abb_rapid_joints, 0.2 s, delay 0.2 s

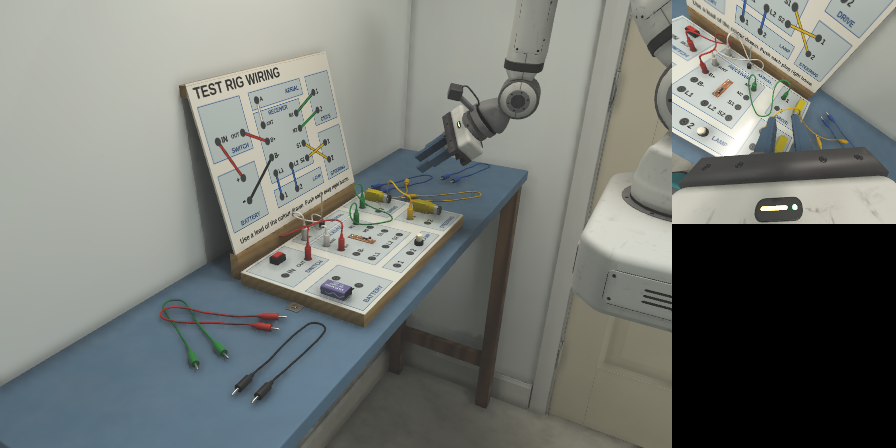R joints 26 36 141 -38 -47 -29, 518 -115 972, 75 13 -65, 48 -78 40, 22. Torso joints 613. Base. Camera 91 908 1346, 48 -77 -43, -85 -53 0
MoveAbsJ [26.4,36.0,140.7,-38.0,-47.0,-29.0], vmax, fine, tool0;
g_MoveTo 21.5;
Set_torso [612.7];
Set_base [0.0,0.0,0.0];

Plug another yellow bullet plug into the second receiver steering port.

MoveAbsJ [25.6,32.2,136.2,-39.5,-33.9,-40.8], vmax, fine, tool0;
Set_base [0.2,0.0,0.0];
